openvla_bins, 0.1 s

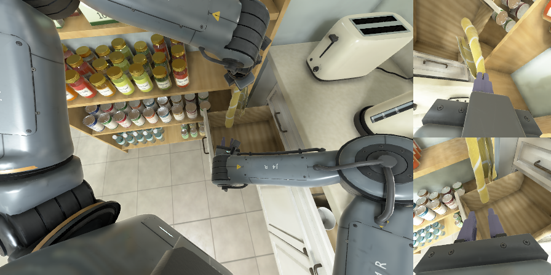R 97 18 635, 15 -54 83, 98 17 -6, 28. L 120 -211 516, 20 -11 97, -52 -85 1, 2. Base. Head 31 69. Camera 1429, 0 -36 -93

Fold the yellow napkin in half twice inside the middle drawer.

131 124 130 132 129 129 76 126 128 128 127 128 124 0 128 128 128 128 128
